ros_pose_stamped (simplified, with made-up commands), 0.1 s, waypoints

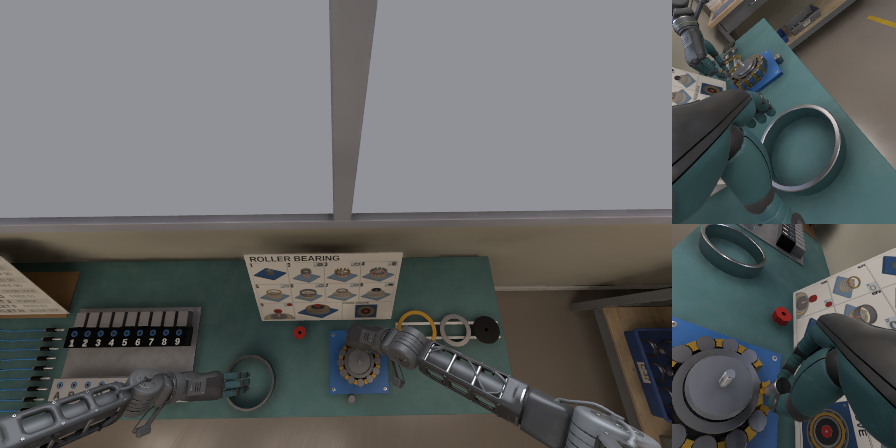R 215 -65 76, 0 0 -100, 27 96 0, 8, tips 15 30 124, 16 61 125, 7 45 63, -10 42 56. L 98 321 98, 0 0 -100, -2 100 0, 96, tips 15 30 113, 21 -123 113, 4 -123 114, -13 -124 111. Base. Head 0 69. Camera 216 0 1031, 36 0 -93, 0 -100 0
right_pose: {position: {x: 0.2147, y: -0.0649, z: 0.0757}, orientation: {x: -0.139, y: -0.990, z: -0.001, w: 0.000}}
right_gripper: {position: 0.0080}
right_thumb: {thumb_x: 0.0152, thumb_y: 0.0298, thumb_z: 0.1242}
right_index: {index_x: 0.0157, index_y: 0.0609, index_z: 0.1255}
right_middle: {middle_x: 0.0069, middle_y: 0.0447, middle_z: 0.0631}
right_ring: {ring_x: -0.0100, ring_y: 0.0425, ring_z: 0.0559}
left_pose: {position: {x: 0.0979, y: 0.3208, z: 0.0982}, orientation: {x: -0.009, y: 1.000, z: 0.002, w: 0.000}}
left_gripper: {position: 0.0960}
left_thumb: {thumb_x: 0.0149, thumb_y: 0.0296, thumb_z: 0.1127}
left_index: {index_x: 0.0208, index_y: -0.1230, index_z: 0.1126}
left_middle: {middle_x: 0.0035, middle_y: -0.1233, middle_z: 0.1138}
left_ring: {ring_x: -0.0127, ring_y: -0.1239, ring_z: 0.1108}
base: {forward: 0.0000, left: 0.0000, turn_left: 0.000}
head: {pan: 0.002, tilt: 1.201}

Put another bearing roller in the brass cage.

right_pose: {position: {x: 0.2145, y: -0.0660, z: 0.0760}, orientation: {x: -0.147, y: -0.989, z: -0.003, w: 0.001}}
right_gripper: {position: 0.0000}
right_thumb: {thumb_x: 0.0170, thumb_y: 0.0473, thumb_z: 0.1187}
right_index: {index_x: 0.0183, index_y: 0.0442, index_z: 0.1197}
right_ring: {ring_x: -0.0100, ring_y: 0.0425, ring_z: 0.0558}
left_pose: {position: {x: 0.0983, y: 0.3207, z: 0.0983}, orientation: {x: -0.009, y: 1.000, z: 0.002, w: 0.000}}
left_thumb: {thumb_x: 0.0149, thumb_y: 0.0297, thumb_z: 0.1126}
left_index: {index_x: 0.0207, index_y: -0.1232, index_z: 0.1124}
base: {forward: 0.0001, left: 0.0000, turn_left: 0.000}
head: {pan: -0.001, tilt: 1.202}
